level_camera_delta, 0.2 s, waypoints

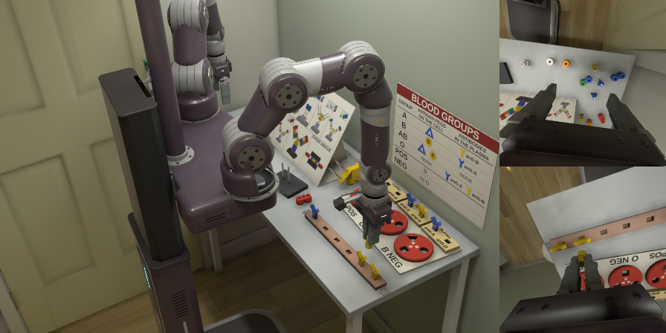R 228 1059 1126, -1 100 0, -38 0 92, 13. L -179 964 1779, 0 100 0, -40 0 91, 94. Base. Camera 1164, -5 58 81, 100 8 0

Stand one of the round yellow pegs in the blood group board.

R567513511501500497495 L499500500 B501500501
